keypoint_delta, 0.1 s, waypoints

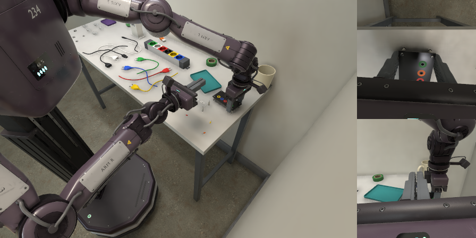R 61 424 522, 75 0 66, 66 -8 -75, 2. L 216 594 565, -1 100 0, -77 0 -63, 59. Camera 1416, -4 77 64, 100 5 0

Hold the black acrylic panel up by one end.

R500500499497500504503499497 L493467504508499503493499491
